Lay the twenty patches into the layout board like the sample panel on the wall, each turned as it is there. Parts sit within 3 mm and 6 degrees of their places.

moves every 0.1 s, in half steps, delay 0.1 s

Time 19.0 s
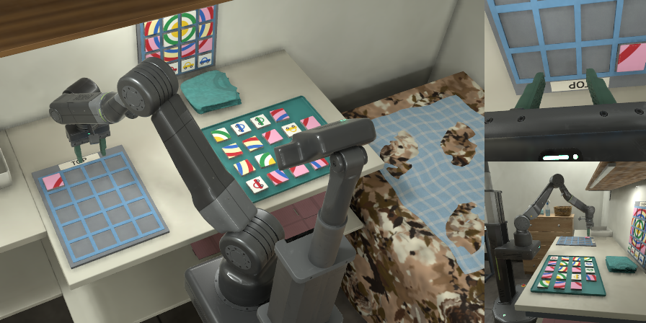C547 R422852571500600499412500453058e469736517

R603498548
R602498550
R601498549502502501500
R601498549
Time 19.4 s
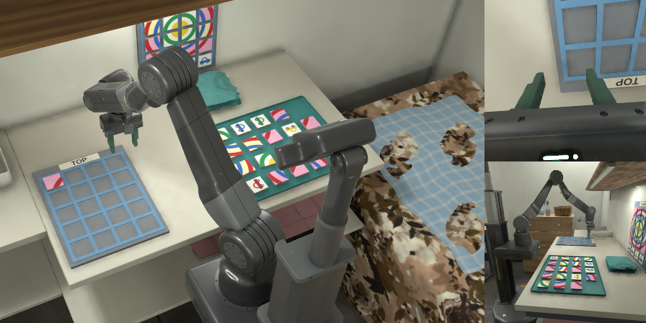C547 R443852581500600500411500454058e479732522

R601498547
R601500549
R601500549501502498500
R601498549
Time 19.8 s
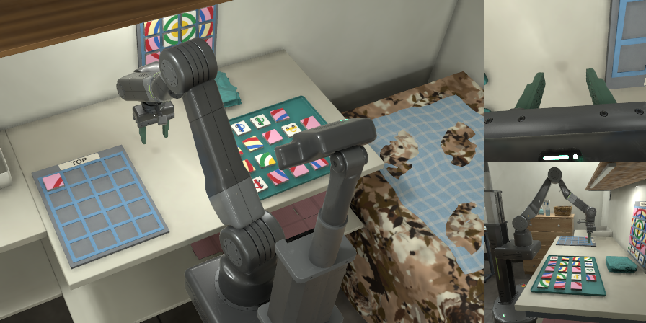C547 R465852592500600500411500455058e490730529

R601498547500502500500
R599498548
R599498548
R599498548501502498500
